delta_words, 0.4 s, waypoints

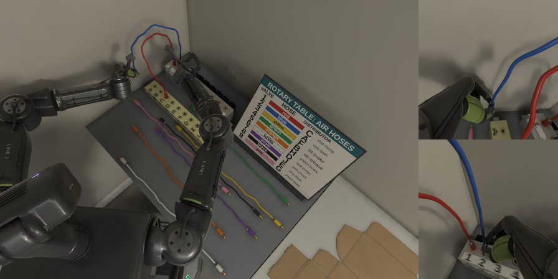R -108 907 776, -48 75 45, 70 1 71, 1, tips 15 34 125, 16 56 126, 6 44 74, -10 40 66, -21 39 60. L -296 872 701, 38 74 56, 83 0 -56, 2, tips 13 -34 124, 16 -57 125, 7 -45 63, -10 -43 56, -22 -42 50. Base. Camera 1034, 1 91 42, 100 -1 0

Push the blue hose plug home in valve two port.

R down 2 close 1t501514495i502487494m500500497r500500497l500500498 L right 0 close 2t504481494i503518492m500500501r500501500l501500500 B500500500
